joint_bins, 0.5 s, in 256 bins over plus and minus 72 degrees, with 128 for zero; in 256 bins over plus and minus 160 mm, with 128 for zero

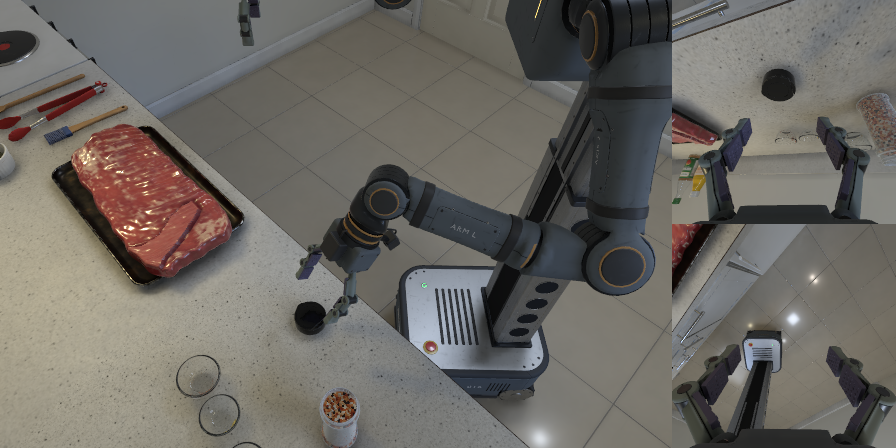R joints 56 0 60 0 -116 0, 641 -216 231, 0 0 -100, 0 -100 0, 106. L joints -11 36 119 14 -80 -131, 473 377 96, 46 26 -85, -52 85 -2, 85. Torso joints 875. Camera 430 802 817, 2 -63 -78, -100 -2 0

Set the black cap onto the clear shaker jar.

128 128 128 128 128 128 255 134 112 111 124 130 112 192 128
